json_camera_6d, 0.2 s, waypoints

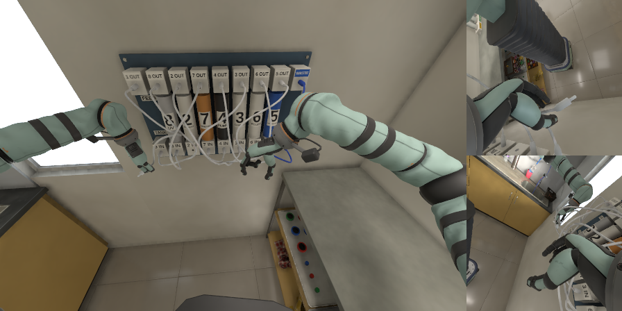R 61 50 421, -2 82 58, -96 -17 20, 32, tips 12 8 104, 13 69 105, 6 37 62. L -317 34 565, -15 36 92, -62 -76 20, 25, tips 13 -21 104, 18 -58 105, 3 -58 105. Base. Head 4 38. Camera 1502, 0 -77 -64
{"right": {"position": [0.061, 0.050, 0.421], "rotation": [-0.264, 0.553, -0.790, -0.964, -0.169, 0.204], "gripper": 0.032, "thumb": [0.012, 0.008, 0.104], "index": [0.013, 0.069, 0.105], "middle": [0.006, 0.037, 0.062]}, "left": {"position": [-0.317, 0.034, 0.565], "rotation": [-0.767, 0.545, -0.340, -0.624, -0.757, 0.195], "gripper": 0.025, "thumb": [0.013, -0.021, 0.104], "index": [0.018, -0.058, 0.105], "middle": [0.003, -0.058, 0.105]}, "base": [0.000, 0.000, 0.000], "head": [0.069, 0.662]}

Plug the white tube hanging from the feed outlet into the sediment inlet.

{"right": {"position": [0.061, 0.050, 0.421], "rotation": [-0.264, 0.553, -0.790, -0.964, -0.169, 0.204], "gripper": 0.032, "thumb": [0.013, 0.009, 0.104], "index": [0.013, 0.069, 0.105], "middle": [0.006, 0.037, 0.062]}, "left": {"position": [-0.318, 0.035, 0.567], "rotation": [-0.764, 0.547, -0.342, -0.627, -0.755, 0.194], "gripper": 0.025, "thumb": [0.013, -0.020, 0.105], "index": [0.018, -0.058, 0.106], "middle": [0.003, -0.058, 0.105]}, "base": [0.000, 0.000, 0.000], "head": [0.069, 0.662]}
